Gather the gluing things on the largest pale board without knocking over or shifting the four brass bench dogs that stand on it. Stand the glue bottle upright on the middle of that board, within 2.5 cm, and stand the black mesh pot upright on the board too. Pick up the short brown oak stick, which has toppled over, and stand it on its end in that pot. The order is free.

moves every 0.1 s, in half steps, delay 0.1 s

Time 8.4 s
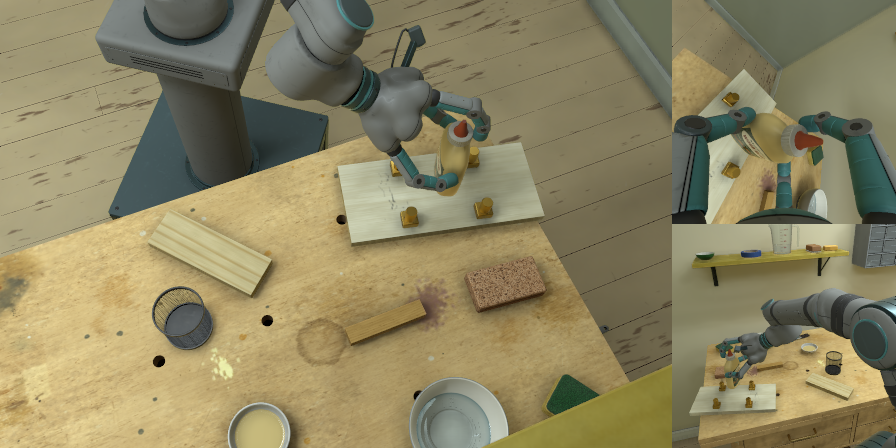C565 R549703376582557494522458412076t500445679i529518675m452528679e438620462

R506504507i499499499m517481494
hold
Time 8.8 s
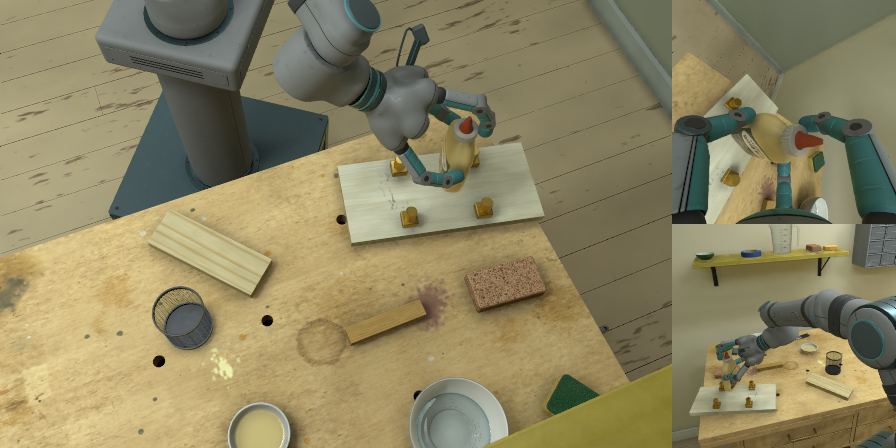C565 R550704377582557495524458412076t500445679i528517674m452528679e439621461

R498510500
R494528500501500504500t500517496i499499499m517481494
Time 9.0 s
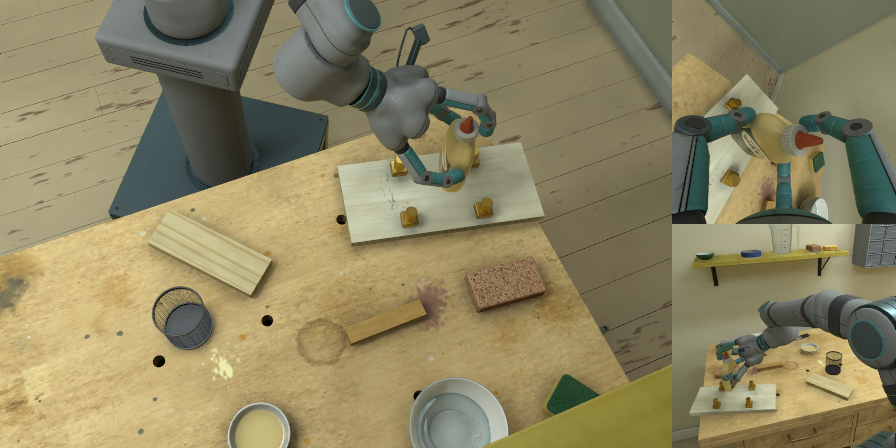C565 R549705377582557495524458412077t500445679i529518675m452528679e439621461

R494544500
R496548499500500502500
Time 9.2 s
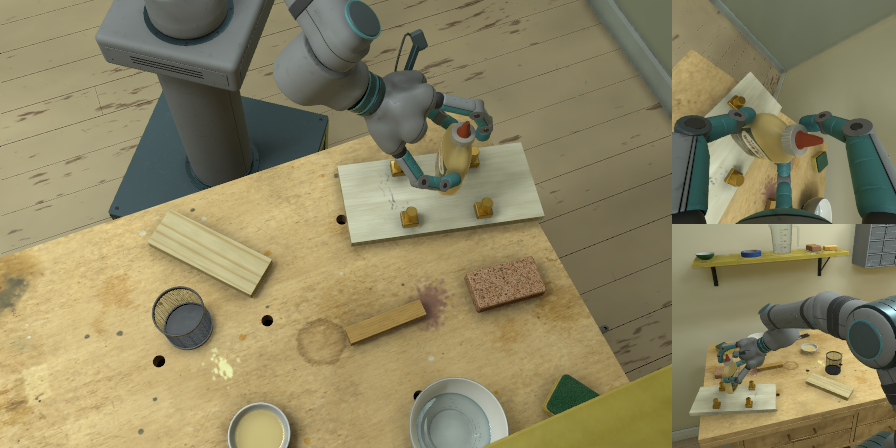C565 R549710377581558496524459412076t500446679i529517674m452528679e440622460

R498544499
R498536500t500518496m517479494
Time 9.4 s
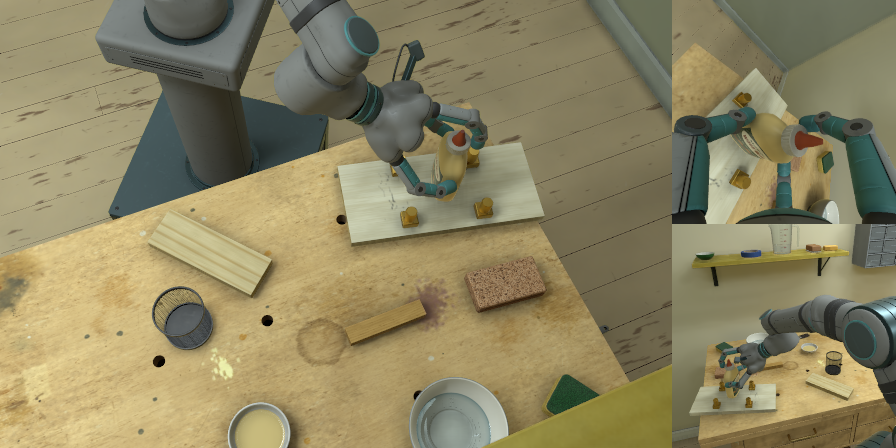C565 R549715377581558496525459412076t500446679i529517674m452528679e441623458

R499530502
R500520500
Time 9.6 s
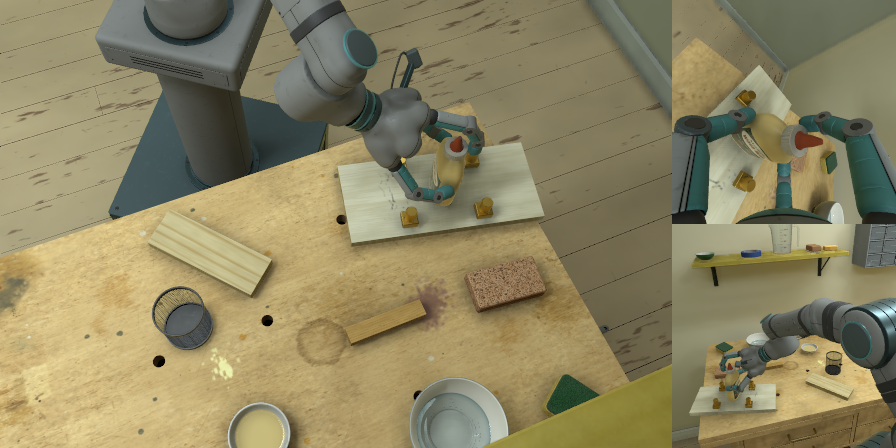C565 R548718377581558496524459412076t500446679i529517674m452528679e442624457

R500510500500500502500
R500504500
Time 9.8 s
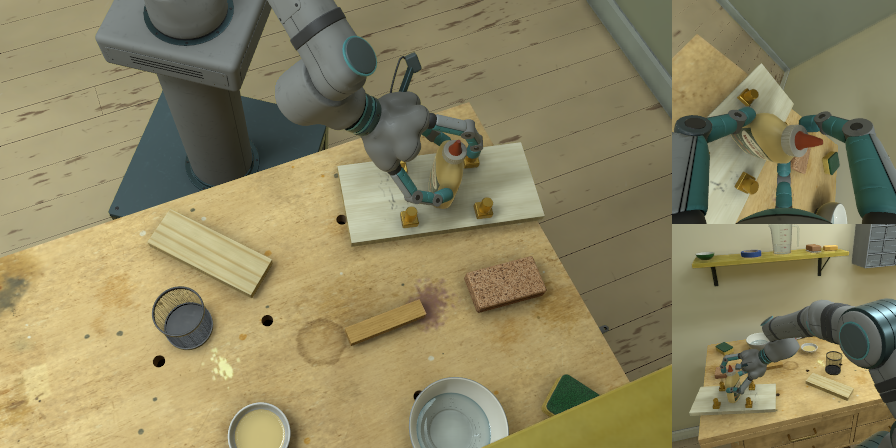C565 R548720377581559496525459412076t500446679i529517674m452528679e442624456

hold
hold
